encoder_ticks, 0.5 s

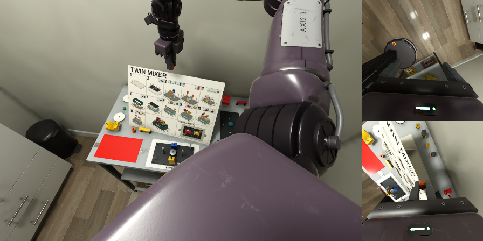R joints 132 58 -132 91 -84 15 105, 503 -412 299, 6 -7 -100, 18 -98 8, 16. L joints 109 78 -113 132 -84 0 53, 338 300 193, 0 0 -100, 100 0 0, 110. Torso joints 838. Base. Head -46 56. Camera 105 -52 688, 39 -41 -83, -72 -69 0
3554,2714,546,3084,1094,2222,3248,16,3289,2935,759,3549,1091,2043,2653,110,838,0,0,2048,1522,2680

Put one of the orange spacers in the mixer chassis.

3532,2754,576,3284,1129,2180,3335,0,3291,2935,760,3550,1089,2045,2654,110,837,0,0,2048,1524,2679
